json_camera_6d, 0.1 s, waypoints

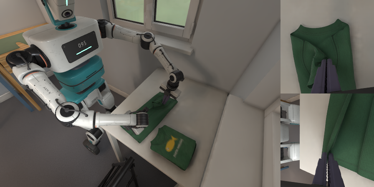R -99 197 810, -41 30 86, 61 79 2, 4. L 174 61 927, -11 61 79, 73 59 -35, 2. Base. Camera 1507, -1 -70 -72
{"right": {"position": [-0.099, 0.197, 0.810], "rotation": [0.679, -0.532, 0.506, 0.609, 0.793, 0.017], "gripper": 0.004}, "left": {"position": [0.174, 0.061, 0.927], "rotation": [0.678, -0.532, 0.508, 0.727, 0.591, -0.350], "gripper": 0.002}, "base": [0.000, 0.000, 0.000]}

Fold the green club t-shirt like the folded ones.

{"right": {"position": [-0.099, 0.197, 0.810], "rotation": [0.678, -0.531, 0.507, 0.614, 0.789, 0.005], "gripper": 0.007}, "left": {"position": [0.174, 0.061, 0.926], "rotation": [0.678, -0.534, 0.506, 0.728, 0.587, -0.355], "gripper": 0.000}, "base": [0.000, 0.000, 0.000]}
